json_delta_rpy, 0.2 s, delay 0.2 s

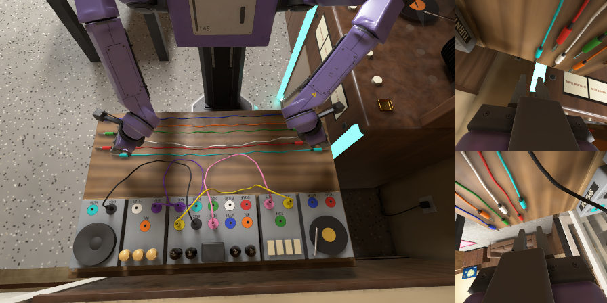R 496 -343 108, 0 -62 -78, 100 -6 5, 22. L 484 326 100, 3 63 -78, -99 -7 -9, 22. Base. Camera 798 -11 802, -37 2 -93, 3 100 2

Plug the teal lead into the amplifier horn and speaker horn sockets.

{"right": {"position": {"x": -0.6, "y": -0.3, "z": -8.0}, "rotation": {"roll": -0.1, "pitch": 0.2, "yaw": 0.2}}, "left": {"position": {"x": -0.2, "y": 0.0, "z": -6.5}, "rotation": {"roll": 0.2, "pitch": 0.1, "yaw": 0.1}}}
